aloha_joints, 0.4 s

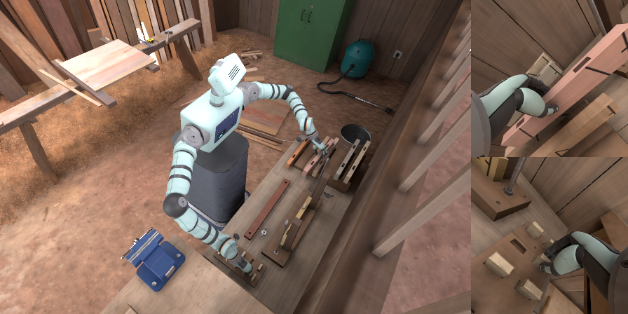R joints 73 77 -107 87 40 -18 83, 538 -426 44, 0 -1 -100, 100 0 0, 6, tips 12 30 105, 18 49 106, 4 49 107. L joints 31 67 -30 116 55 -72 72, 525 305 155, 13 0 -99, -99 1 -13, 17, tips 12 -34 104, 18 -63 105, 3 -64 106. Torso joints 215. Base. Camera 710 -736 1286, -38 51 -77, 80 60 0
[0.547, 1.175, -0.528, 2.020, 0.958, -1.260, 1.263, 0.22, 0.012, -0.034, 0.104, 0.018, -0.063, 0.105, 0.003, -0.064, 0.106, 1.283, 1.340, -1.864, 1.516, 0.700, -0.320, 1.450, 0.08, 0.012, 0.030, 0.105, 0.018, 0.049, 0.106, 0.004, 0.049, 0.107, 0.215, 0.000, 0.000, 0.000]

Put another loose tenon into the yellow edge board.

[0.547, 1.177, -0.527, 2.023, 0.959, -1.261, 1.264, 0.03, 0.013, -0.049, 0.098, 0.018, -0.055, 0.103, 0.003, -0.059, 0.105, 1.373, 1.389, -1.924, 1.578, 0.782, -0.336, 1.400, 0.00, 0.012, 0.036, 0.103, 0.018, 0.046, 0.105, 0.004, 0.046, 0.105, 0.216, 0.000, 0.000, 0.000]
